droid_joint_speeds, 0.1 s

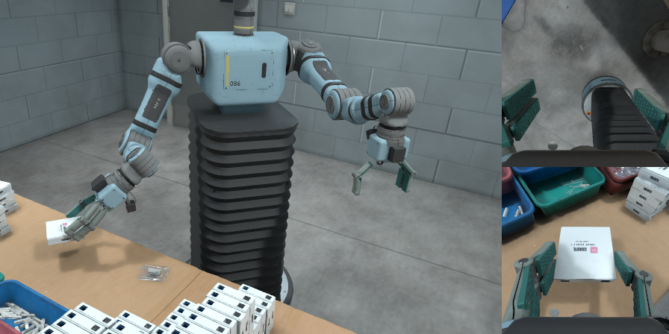R joints 6 29 103 -24 -99 75, 357 -524 94, 12 -79 -60, -99 -15 0, 78. L joints 70 0 45 0 -115 0, 553 212 207, 0 0 -100, 0 -100 0, 120. Torso joints 308. Camera 1341 -380 699, -86 28 -43, 29 96 4

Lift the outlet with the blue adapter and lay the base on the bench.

[-0.10, -0.20, 0.37, -0.16, 0.12, -0.57, 0.39, -0.01, 0.00, 0.02, 0.00, -0.01, 0.00, 0.00, 0.000]
